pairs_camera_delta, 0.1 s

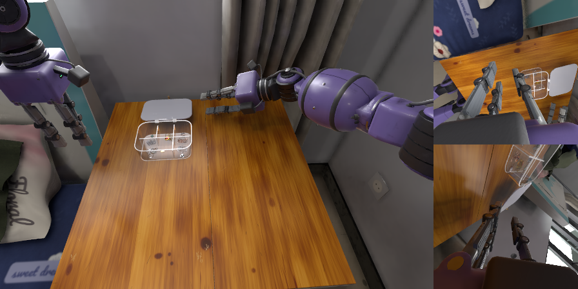R -21 -138 722, -86 6 50, -48 -36 -80, 30. L -308 -29 501, 0 67 75, -7 -74 67, 32. Camera 1106, 0 -67 -74

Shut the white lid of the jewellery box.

R: position x=-10 y=+6 z=+16 rotation rx=-10.1 ry=-2.9 rz=+9.6 | L: position x=+0 y=+0 z=+0
